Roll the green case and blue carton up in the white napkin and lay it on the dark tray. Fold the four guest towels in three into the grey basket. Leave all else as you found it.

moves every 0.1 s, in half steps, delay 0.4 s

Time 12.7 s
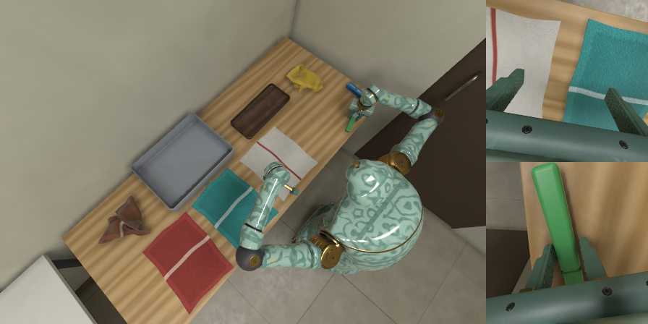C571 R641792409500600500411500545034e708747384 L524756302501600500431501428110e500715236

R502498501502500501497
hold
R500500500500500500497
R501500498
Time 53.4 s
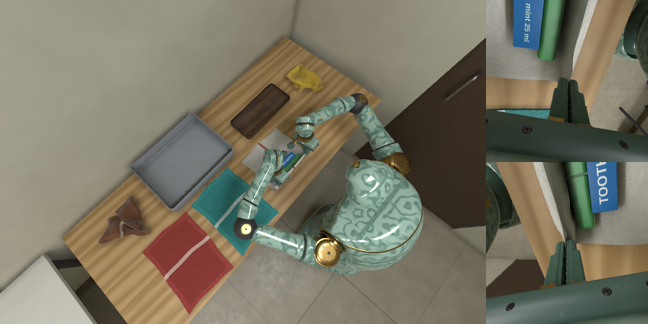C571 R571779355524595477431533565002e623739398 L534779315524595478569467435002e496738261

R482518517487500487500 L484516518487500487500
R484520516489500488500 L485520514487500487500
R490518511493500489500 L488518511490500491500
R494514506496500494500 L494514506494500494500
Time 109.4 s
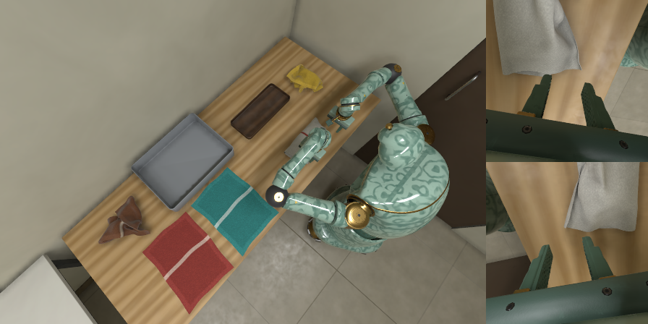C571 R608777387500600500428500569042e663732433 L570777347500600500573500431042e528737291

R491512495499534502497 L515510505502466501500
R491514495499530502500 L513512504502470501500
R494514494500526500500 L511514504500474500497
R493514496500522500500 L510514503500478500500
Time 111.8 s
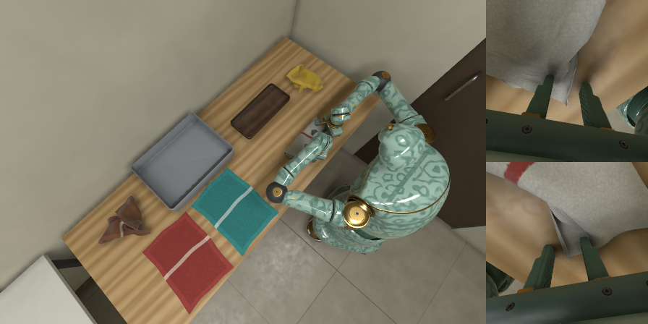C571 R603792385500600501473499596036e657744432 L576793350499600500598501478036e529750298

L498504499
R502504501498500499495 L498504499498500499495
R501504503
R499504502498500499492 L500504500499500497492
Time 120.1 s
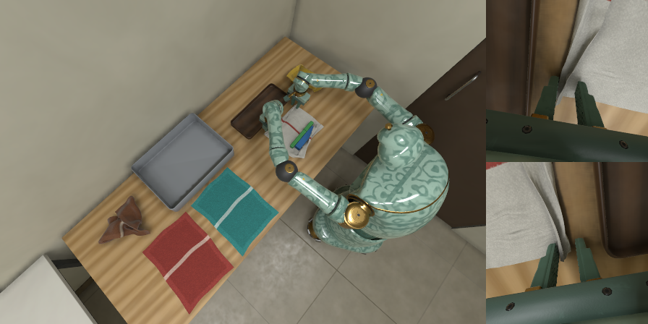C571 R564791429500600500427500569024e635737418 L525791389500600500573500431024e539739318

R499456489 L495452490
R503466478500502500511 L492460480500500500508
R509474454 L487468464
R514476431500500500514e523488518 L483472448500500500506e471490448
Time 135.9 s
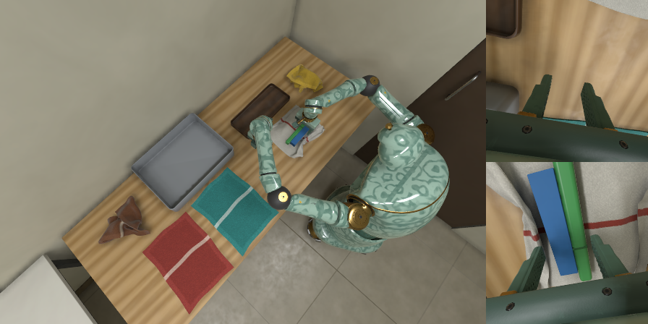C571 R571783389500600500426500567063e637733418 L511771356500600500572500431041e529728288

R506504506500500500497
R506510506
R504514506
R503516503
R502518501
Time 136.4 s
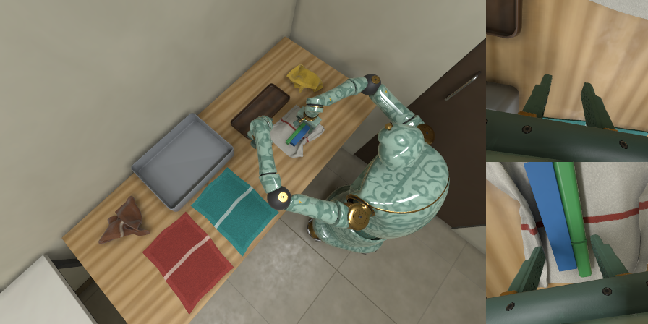C571 R572783390500600501426500567063e638733419 L511771356500600500572500431041e529728288

R501518498
R501520498
R503516499
R502512501
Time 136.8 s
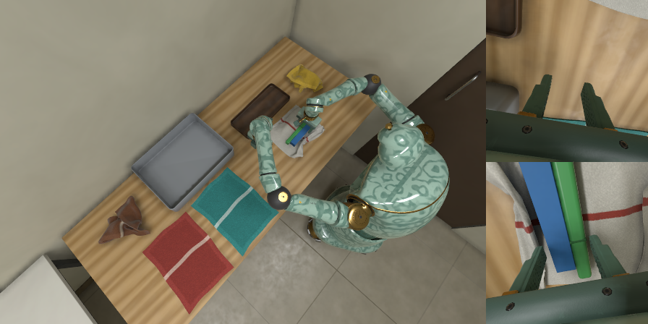C571 R573786392500600500426500567060e639735420 L511771356500600500572500431041e529728288

hold
hold
R501498498
hold
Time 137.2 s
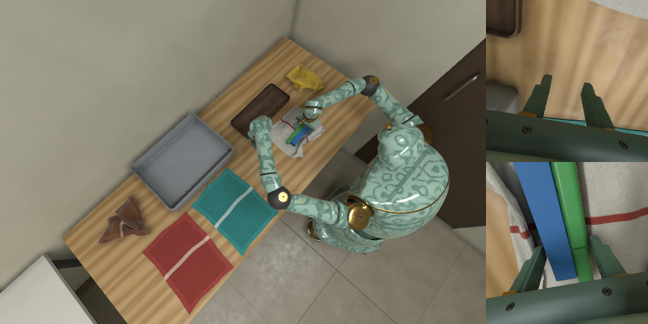C571 R573790392500600500426500567060e639737421 L511771356500600500572500431041e529728288

R501498498500500500497
hold
R503498499500500500497
hold
R500498500500500500497
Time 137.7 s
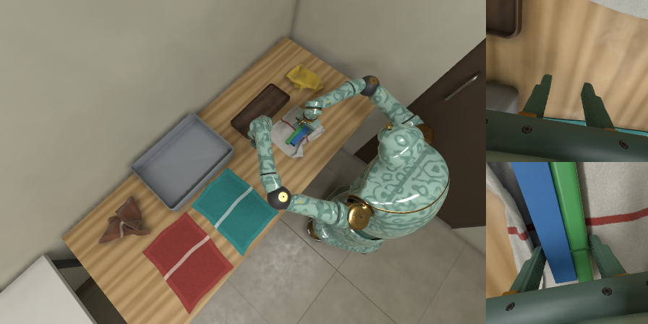C571 R573791392500600500426500567060e639738421 L511771356500600500572500431041e529728288

hold
R501500498500500500497
hold
hold
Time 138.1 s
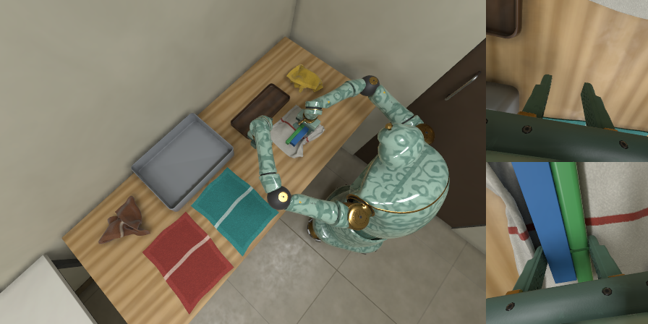C571 R573791392500600500426500567054e639738421 L511771356500600500572500431041e529728288

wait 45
R500492500
R499486502
R497482503
R494484504
R491488510
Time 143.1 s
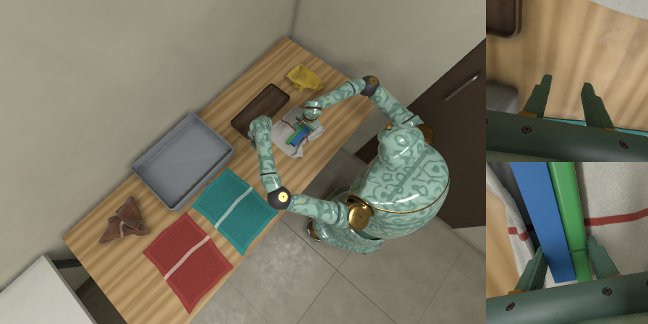C571 R573791392500600500426500567051e639738421 L511771356500600500572500431041e529728288

R487492513
R486496512499502502500
R488496511
R494498506
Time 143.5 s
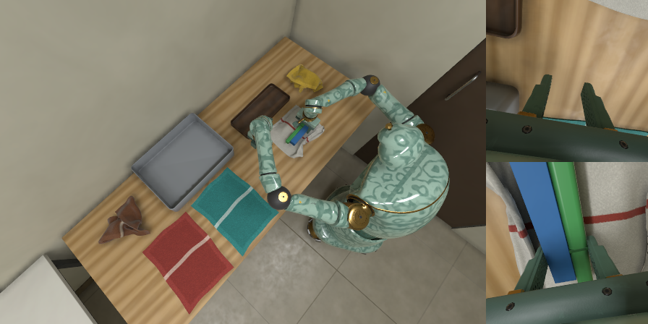C571 R572788392500600500426500567051e639736420 L511771356500600500572500431041e529728288

hold
hold
hold
hold
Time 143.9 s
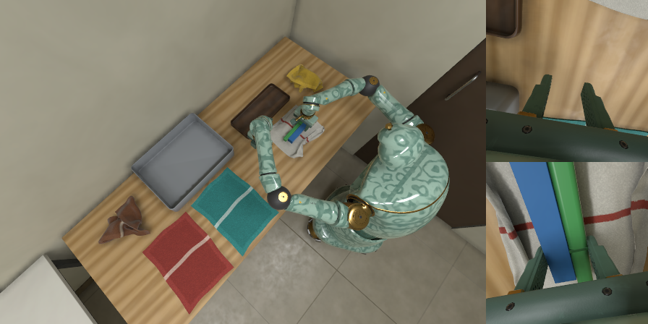C571 R569787395500600500426500568051e638735419 L511771356500600500572500431041e529728288

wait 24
R492498506
R483498513
R477498520
R476500522
R480500517
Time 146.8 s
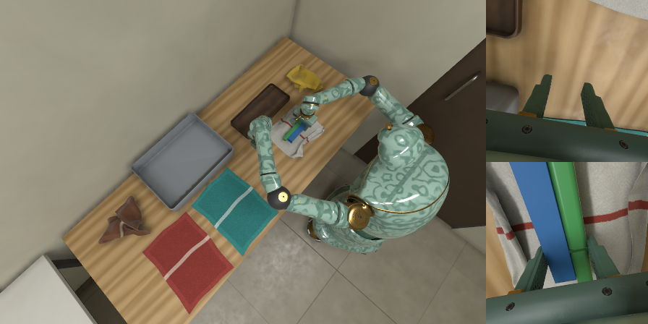C571 R569787395500600500426500567051e638735419 L511771356500600500572500431041e529728288

R486502512
R492508506
R497512503
R499512502
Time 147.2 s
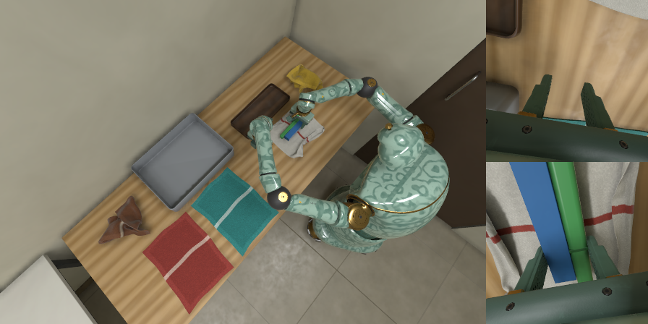C571 R565788399500600500426500567051e635735417 L511771356500600500572500431041e529728288

R500508500
R501504498
hold
hold
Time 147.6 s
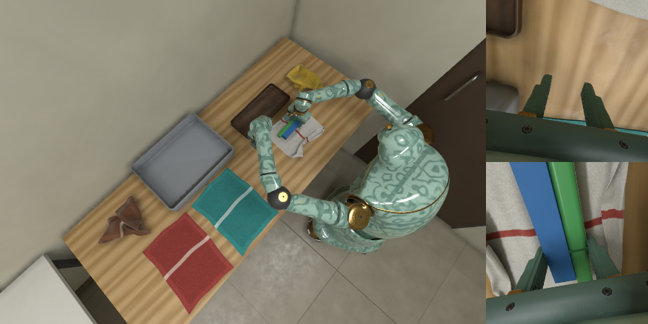C571 R562789401500600500426500567051e634736416 L511771356500600500572500431041e529728288

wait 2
R501498498500502500509
hold
R500498500500500500500
hold
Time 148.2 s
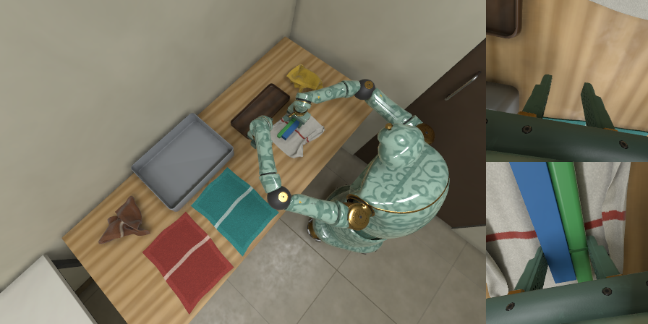C571 R562791401500600500426500567051e633737416 L511771356500600500572500431041e529728288

hold
hold
R503488499 L504502506
R503476499 L508504513
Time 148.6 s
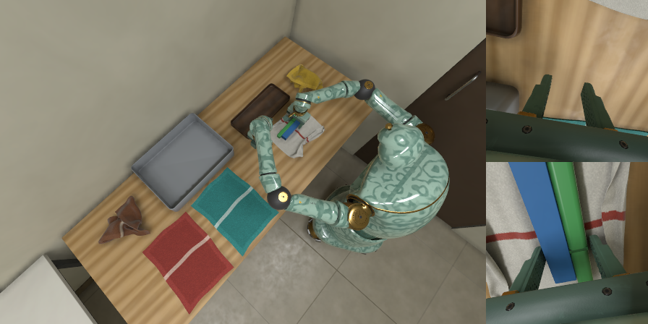C571 R562791401500600500427500568060e633737415 L511771356500600500572500431041e529728288

R502466501 L513506523
R502464501 L515508530
R501472503 L520512536
R502484507500500500496 L520514540
R504490520 L521514545
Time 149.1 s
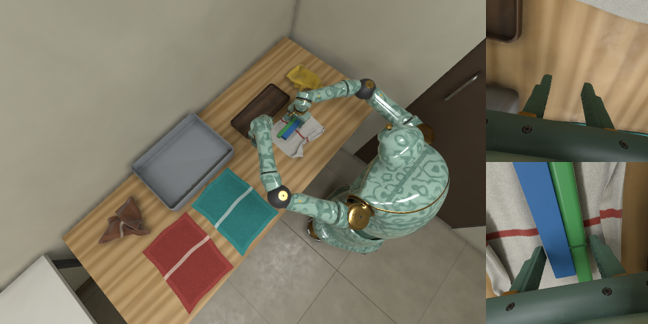C571 R562788401500600500427500568060e633736415 L512772358500600500572500431041e529729289

R505492535500500500494 L524516550
R507496551500502500500 L527518553
R507498561500502500493 L527518557
R507498574 L528518562
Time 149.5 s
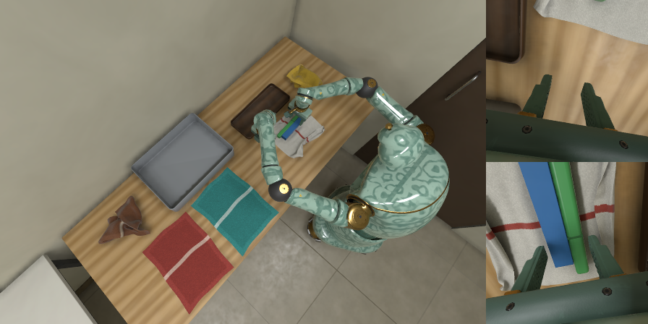C571 R562783402500600500426500568056e634732415 L516775366500600500572499431041e530730296

R509496581500502500497 L528520562
R507498570 L523518552501500503500
R505498550 L517512537
R503498524 L509504518
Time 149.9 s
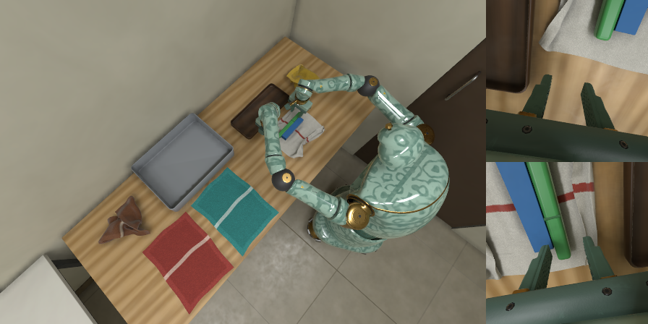C571 R563782414500600500427500568044e636732416 L521779378501600499572499431041e534732307

hold
L501498498
hold
R503500499502500501493 L500500500500500500490
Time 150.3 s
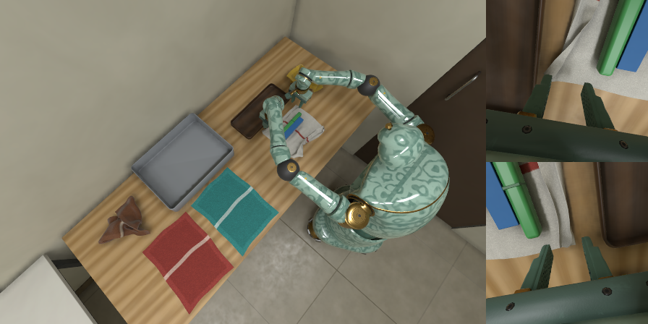C571 R565782427500600499428500569041e636732417 L525782388500600499572500431041e540734318

R506506496 L496504505
R508514490500500500494 L490512511500500500490
R510522489 L487520515
R510524489e510520514 L489522515
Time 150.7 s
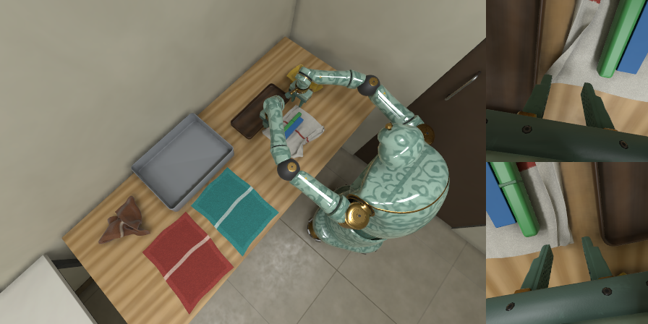C571 R565782427500600500428500569040e636732417 L525782388500600500572500431041e540734318

R507520492 L493522508
R504518495 L497520503502500501500
R503516499 L498518499
R501514498 L501518498
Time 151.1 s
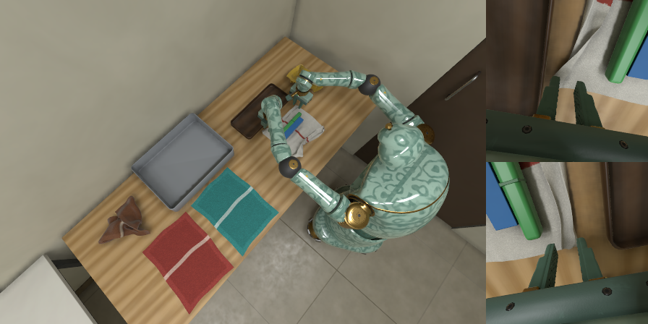C571 R566786426500600500428500569027e638734419 L523786390500600499573500431021e542736321

R501512498 L503516499
R501508498 L503512499
R502504501 L501508498
L500506500
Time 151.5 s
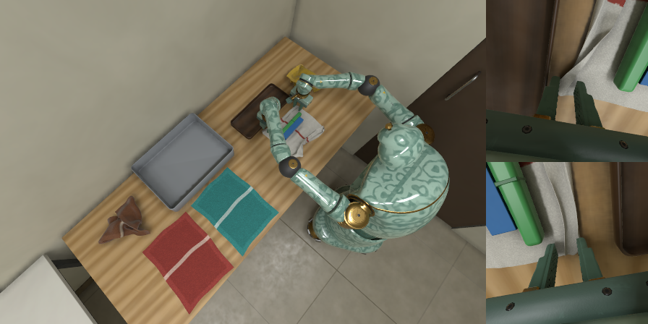C571 R567790425500600500428500569027e639737421 L522790391500600500573500431021e543739322

R501500498
hold
R501498498 L503498499
hold
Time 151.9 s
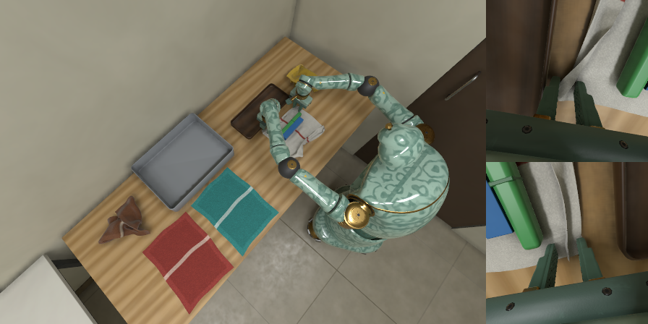C571 R567792425500600500428500569027e639738421 L522793391500600500573500431021e542740322

hold
hold
R500498500500500500494 L501498498500500500495
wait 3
R503498499500500500495 L502500501500500500496
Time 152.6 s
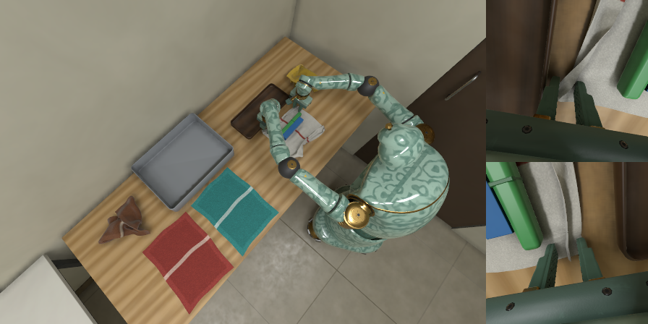C571 R567792425500600500428500569027e639738421 L523793391500600500573500431021e542741322

hold
R500498500
L501500498
hold
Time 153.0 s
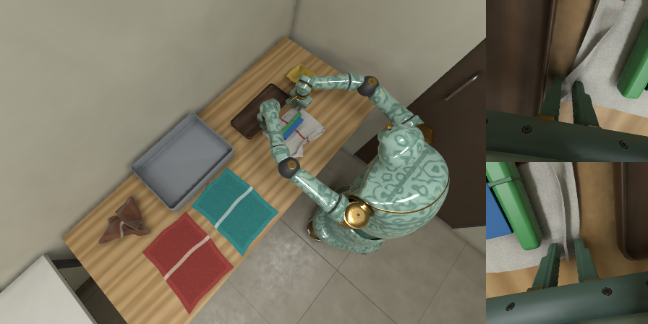C571 R567792425500600500428500569021e639738421 L522793391500600500573500431016e542741322

hold
hold
hold
hold
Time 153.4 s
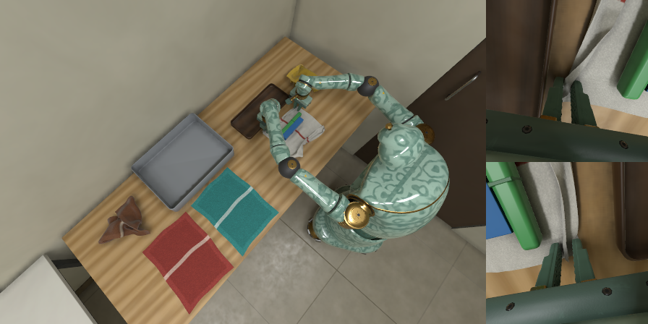C571 R567792425500600500428500569016e639738421 L523793391500600500573500431012e542741322

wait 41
R501500498500500500494 L501500498500500500497
hold
R500498500500500500494
hold
hold
hold
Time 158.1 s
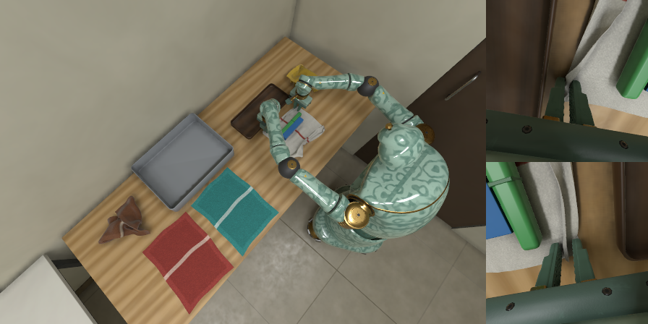C571 R567792425500600500428500569016e639738421 L523793391500600500573500431008e542741322

R503500499500500500497 L501500498500500500497
hold
R500498500
L502500501500500500505
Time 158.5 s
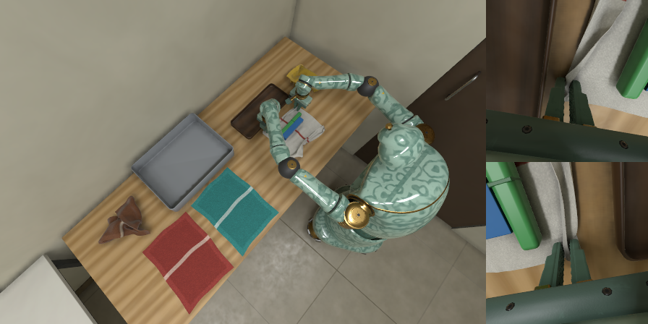C571 R566792425500600500428500569010e639738421 L523793391500600500573500431008e542741322

hold
hold
R500498500502500501495 L501500498500500500495
hold
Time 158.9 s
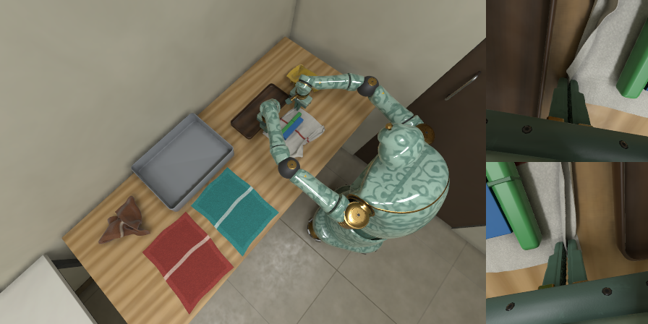C571 R566792425500600500428500569005e639738421 L523793391500600500573500431003e542741322

R500500500500500500500
hold
hold
R503498499
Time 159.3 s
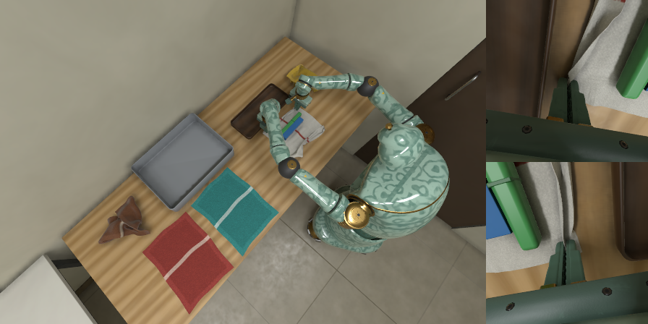C571 R566792425500600500428500569002e639738420 L523793391500600500573500431002e542741322

hold
hold
hold
R500490500502500501500 L503494499501500503500
R499482502503500503500 L503484497
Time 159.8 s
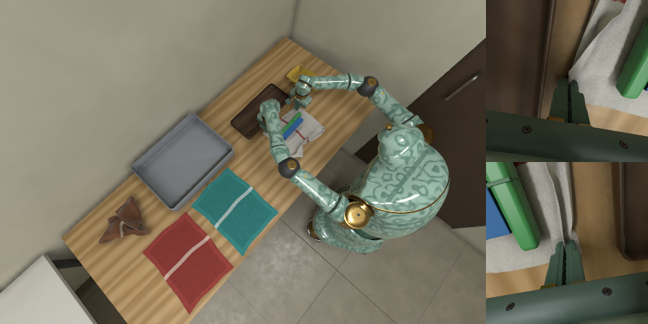C571 R566792425500600500428500569002e639738420 L523793391500600500573500431002e542741322

R499472502503500505500 L504474495503500503500
R500468500504500506500 L506468494504500506500
R501468498506500506500 L509466490508500507500
R503470497508500507500 L513468487508500507500
R506472494508500509500 L516470484508500507500
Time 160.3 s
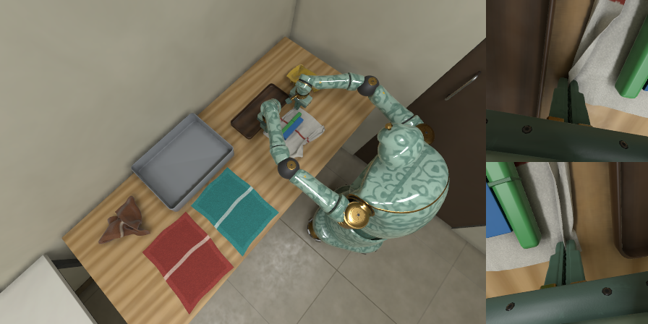C571 R566790426499600501428499569002e639737421 L523792391499600500573501431002e542740321

R509474492508500509500 L518474485508500509500e483496469
R511476491508500509500 L519480481508500509500
R513478487508500509500 L521482480508500509500
R516482484508500509500 L521484480508500509500
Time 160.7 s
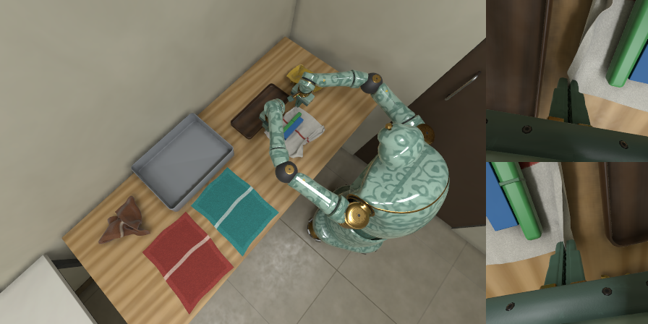C571 R566784426495600505428493569002e642734422 L524786389495600505572508431002e538737316

R518484483510500509500 L524486478508500509500
R521490482510500509500 L524492478510500509500
R521494480509500511500 L522496478510500509500
R522500478509498511500 L522500478510500509500
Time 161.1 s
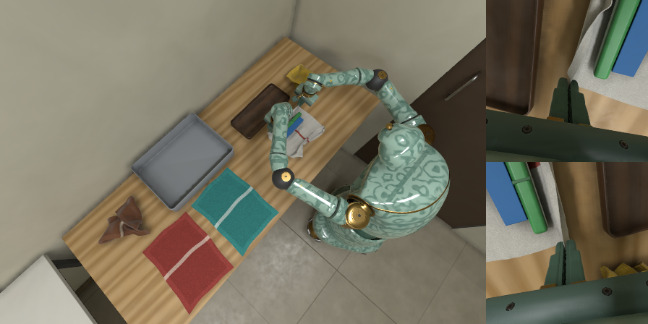C571 R568779424488599511429484568002e647731425 L528781386488599511572517432002e534736308

R522504478511500512500 L525502476511500512500
R522506478511500512500 L524504478511500512500
R521508480511500512500 L521506480511502512500
R518514483510500509500 L518512483511502510500
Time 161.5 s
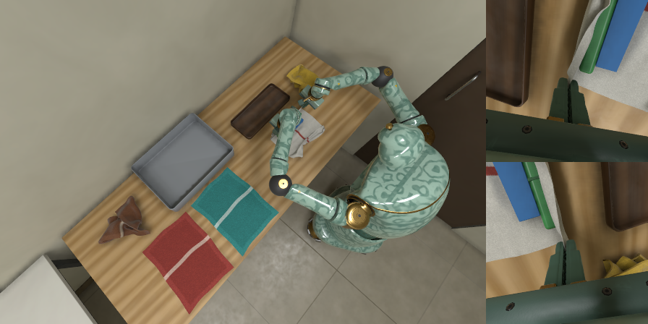C571 R572777420481597518430474567002e653730428 L533779381481597518570526434002e531736302

R516518484510500509500 L515516486510500509500
R513518487508500509500 L510514489508500509500
R509514490504500506500 L509510492506500506500
R506508496503500503500 L506506496
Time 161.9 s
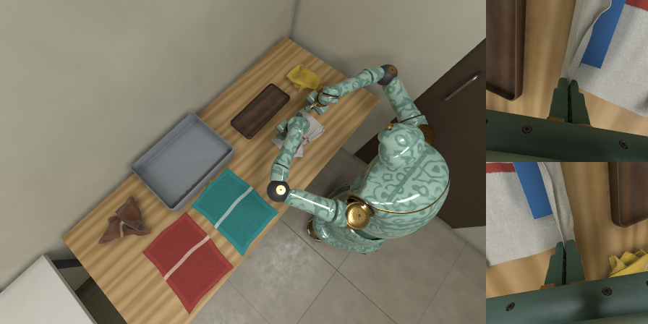C571 R577779416473593526433463564002e658731431 L538780377473593525567537436002e529737296

hold
hold
R501498498
hold
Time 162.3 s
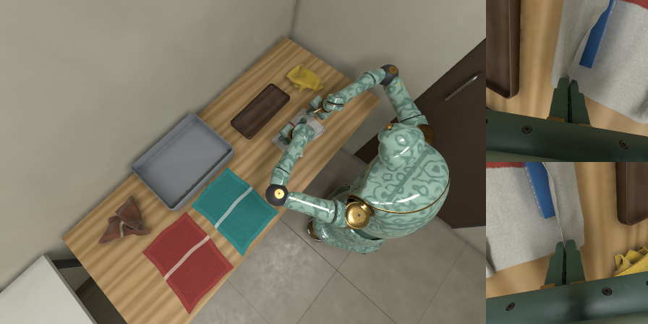C571 R579782413468590531435455562002e660733432 L540783375467589531565545439002e528739293

hold
R503502497501500503500 L503502497501500503500
R506508496504500506500 L504506495504500506500
R506510494504500506500 L506510494506500506500
R506510494504498506500 L506510496505500504500
L503506497503500503500
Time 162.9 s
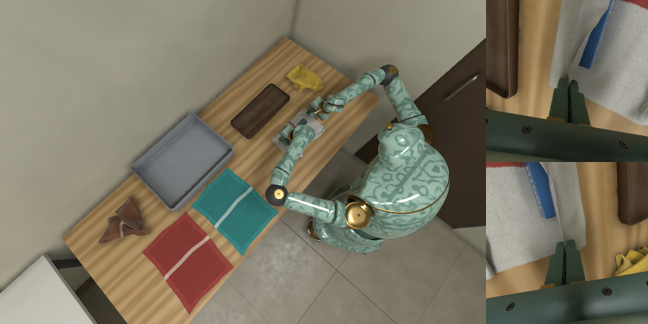C571 R579783413467589531435455561002e660733432 L540784375467589531565545439002e528740293

R503502499502500501500
hold
hold
R501498498500500500516 L503498499500500500516
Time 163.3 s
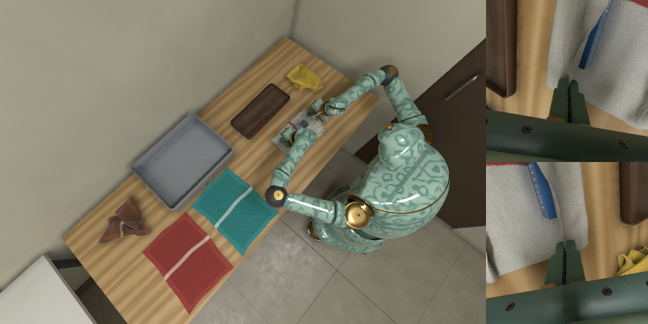C571 R580785412464587534437451560002e661734433 L541786374464587534563549440002e528741292

hold
hold
hold
hold
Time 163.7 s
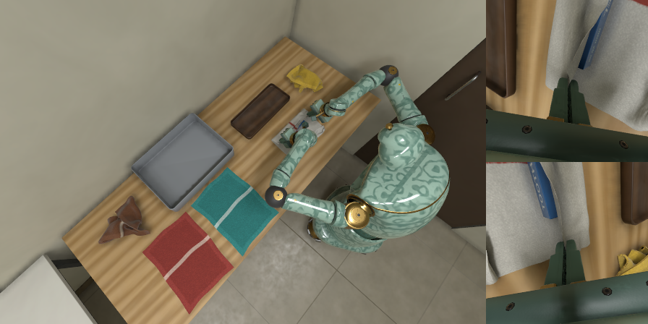C571 R580785412464587534437450560002e661734433 L541786374464586535563550440002e527741292

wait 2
R505498497 L504498495498500499500
R509498492499500497500e501506503 L509498490497500497500
R515498486496500494500 L516498484496500494500
R521498480492500491504 L521498480492500491504
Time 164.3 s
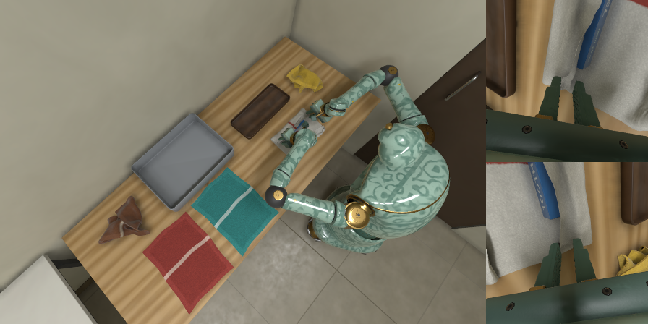C571 R580785412464587534437450560018e661734432 L541786374464586535563550440018e527741292

R525492476489500490500 L528492473489500490500
R528488473486500485509 L533486469485500487506
R531480468482500479500 L537476464481500481500
R533474463478502476505 L540470461478498476506
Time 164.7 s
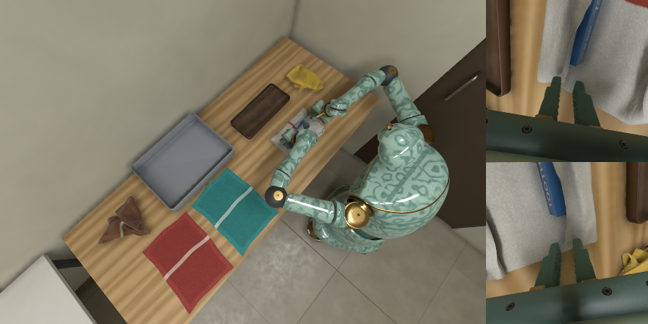C571 R583785410466588532436453561018e661735433 L543786371466588532564547439019e527741291

R538480460478502476500 L545476458478498476500
R539490458480500479505 L546490456478500478504
R542498455480500479500 L547496454478500478500
R545500454480500479500 L546498456480500479500
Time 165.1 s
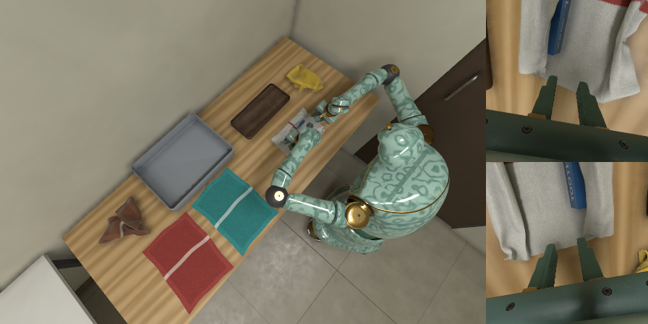C571 R589782404477595522431469565034e662733432 L550783365477595522569532434034e528738291

R538500460485500482500 L540500462484500484500
R528500471489500488500 L528500473489500488500
R515498486 L515500486
R506498496 L504500495499500497503
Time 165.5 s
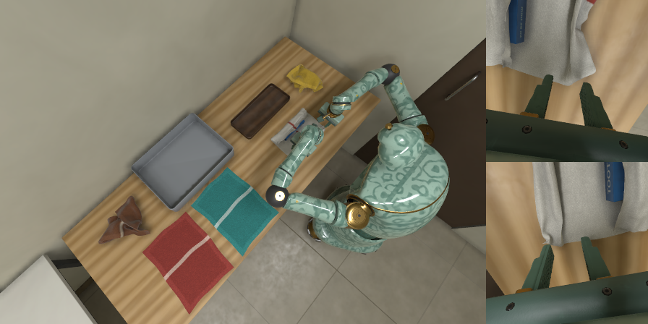C571 R597780395493600507428490569039e661731432 L560780356493600506572510432038e528736291

hold
L500498500
hold
hold
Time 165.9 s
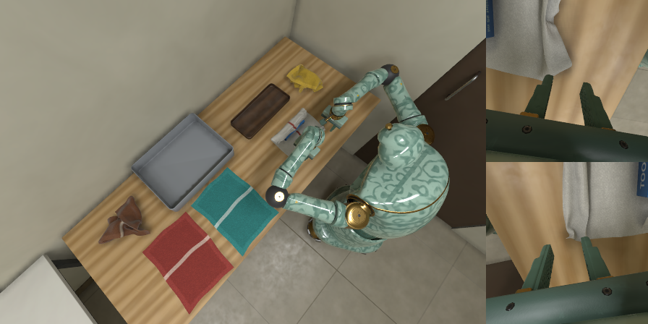C571 R602780390500600500427500569039e661732432 L565781351500600500572500431038e528736291

R499500497500506500500 L504500501500490500500
R497500497500510500500 L505500504500480500497
R497500497500516500500 L506500506499470502500e501514515
R497500497500520500500 L508500509499464502500e501514515
R495502496500520500500 L510502509502462501500
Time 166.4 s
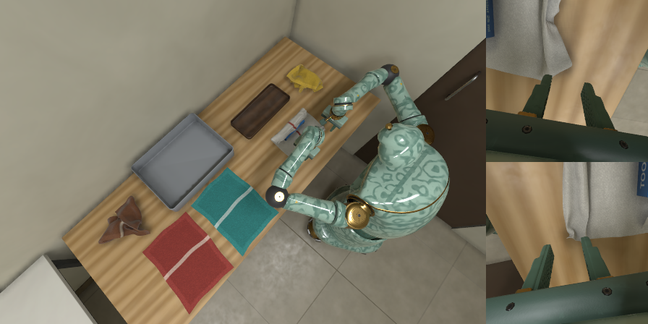C571 R602780390500600500428500569039e661732432 L565780351500600500573500432041e528736291

R495502496500518500500 L510502508502464501500
R496504494500516500500 L509504505502468501500
R497504495500514500497 L506504506500472500500
R497504497500514500500 L505506504500476500500
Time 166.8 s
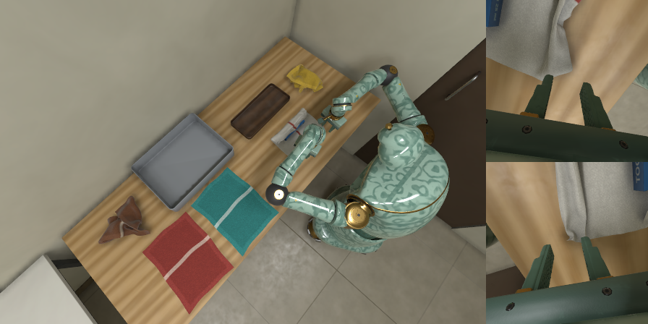C571 R601781389500600500437500578039e659733432 L566781353500600500587500450038e528739294

R497506497500512500500 L505506504500478500500
R499506497500508500500 L505506504500482500500
R499506497502506501500 L503506503500486500500
R500508500502504501500 L502506501
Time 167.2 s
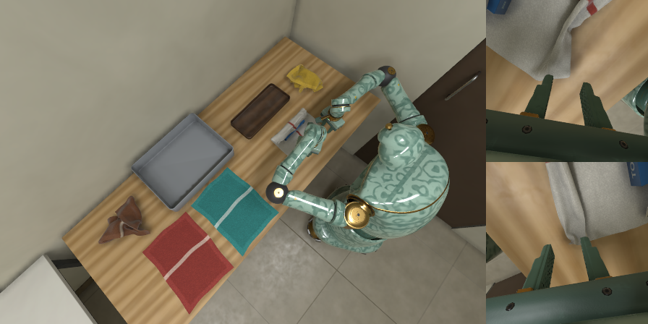C571 R600782389500600500446500584036e658734431 L568782354500600500596500471038e529741296

R501510498500502500500 L503508499502496501500
R501514498 L502514501
R503518499 L500518500
R503522499 L501522498
